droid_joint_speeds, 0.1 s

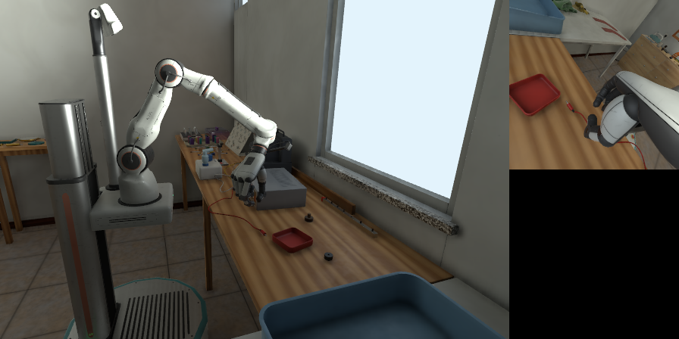R joints 10 20 107 -58 91 120, 497 -212 897, 9 -7 -99, -78 -63 -3, 10, tips 24 44 155, 25 89 157, 9 62 105, -14 57 94, -30 56 85. Torso joints 462. Base. Camera 240 -1221 1358, 23 93 -30, 97 -24 2

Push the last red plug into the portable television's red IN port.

[0.16, 0.44, -0.45, 0.11, 0.35, 0.22, 0.93, 0.000, 0.000, 0.000, 0.000, 0.000, 0.000, 0.000, 0.000, 0.000, 0.000, 0.000, 0.000, 0.000, 0.000, 0.000, 0.001, 0.000, 0.000, 0.00]
